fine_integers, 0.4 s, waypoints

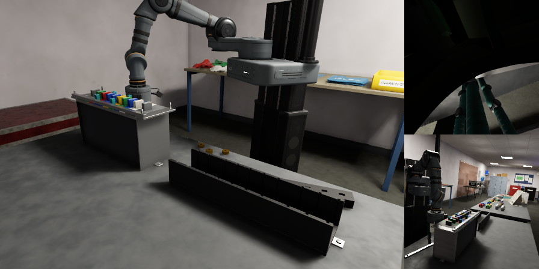R 531 -93 14, -1 0 -100, 75 -67 -1, 37. Base. Camera 679 959 408, -35 -86 -36, -93 37 2
53058,-9327,1412,-28648,-12813,90,3697,0,0,0

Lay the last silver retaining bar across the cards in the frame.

53096,-9341,1307,-28655,-12820,58,1,-2,3,0
